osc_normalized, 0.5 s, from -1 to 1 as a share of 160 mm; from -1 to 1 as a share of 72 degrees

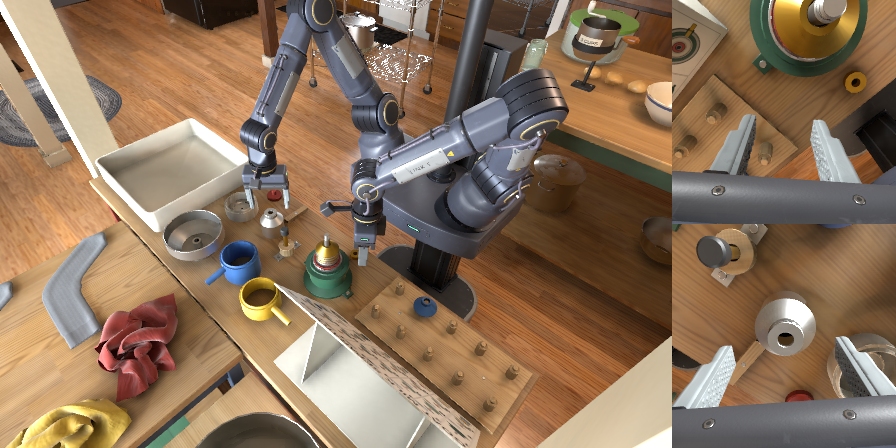R 429 -260 891, 0 0 -100, 71 -71 0, 86. L 393 59 918, 1 0 -100, -76 -65 -1, 47. Base. Camera 883 454 1670, -49 -49 -72, -70 71 0

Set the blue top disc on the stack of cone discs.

[-0.001, 0.003, 0.001, 0.000, 0.000, 0.000, -0.56, -0.197, 0.683, -0.187, 0.000, 0.000, 0.000, 0.27, 0.000, 0.000, 0.000]
